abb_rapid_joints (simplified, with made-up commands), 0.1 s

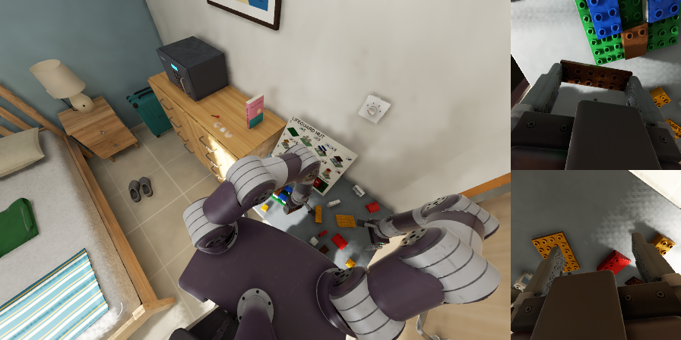R joints 30 47 48 72 2 14 40, 379 -371 79, -1 1 -100, -95 -31 0, 94. L joints -33 53 42 73 3 11 80, 374 -18 64, 0 -1 -100, 77 -64 1, 89. Torso joints 816. Base. Camera 6 28 937, 48 23 -85, 43 -90 0
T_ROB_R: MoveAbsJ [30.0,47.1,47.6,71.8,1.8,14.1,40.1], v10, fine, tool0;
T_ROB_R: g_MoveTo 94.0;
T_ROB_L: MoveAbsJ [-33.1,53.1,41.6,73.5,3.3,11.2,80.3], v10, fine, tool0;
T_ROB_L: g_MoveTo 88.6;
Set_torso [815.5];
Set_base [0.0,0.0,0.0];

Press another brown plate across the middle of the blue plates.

T_ROB_R: MoveAbsJ [30.0,47.1,47.6,71.8,1.7,14.1,40.2], v10, fine, tool0;
T_ROB_L: MoveAbsJ [-26.1,55.0,39.1,70.9,-0.5,14.5,93.1], v300, fine, tool0;
T_ROB_L: g_MoveTo 77.9;
Set_base [-0.1,0.0,0.0];
